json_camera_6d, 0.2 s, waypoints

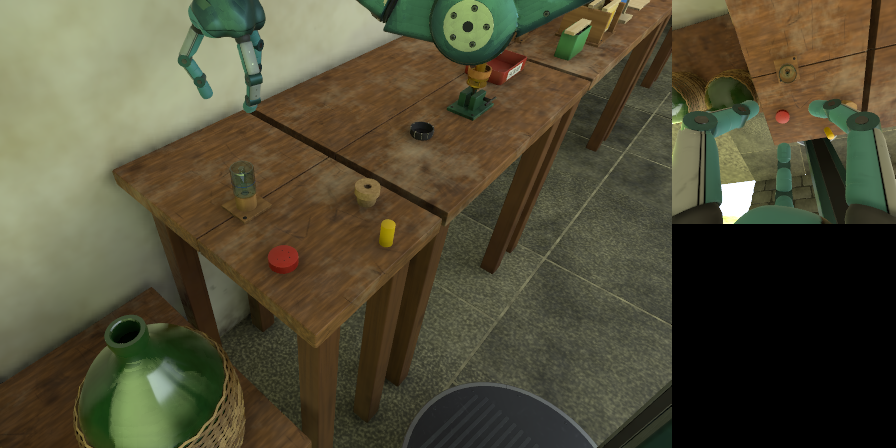R -152 -203 685, -6 71 70, 99 -3 11, 67, tips 0 -42 152, 36 21 153, -36 21 153. Base. Camera 593, 3 -73 -69
{"arm": {"position": [-0.152, -0.203, 0.685], "rotation": [-0.099, -0.705, 0.703, 0.993, -0.027, 0.113], "gripper": 0.067, "thumb": [0.000, -0.042, 0.152], "index": [0.036, 0.021, 0.153], "middle": [-0.036, 0.021, 0.153]}, "base": [0.000, 0.000, 0.000]}

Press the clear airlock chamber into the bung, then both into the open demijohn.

{"arm": {"position": [-0.165, -0.226, 0.703], "rotation": [-0.090, -0.696, 0.713, 0.995, -0.028, 0.098], "gripper": 0.068, "thumb": [0.000, -0.043, 0.153], "index": [0.037, 0.021, 0.153], "middle": [-0.036, 0.021, 0.153]}, "base": [0.000, 0.000, 0.000]}
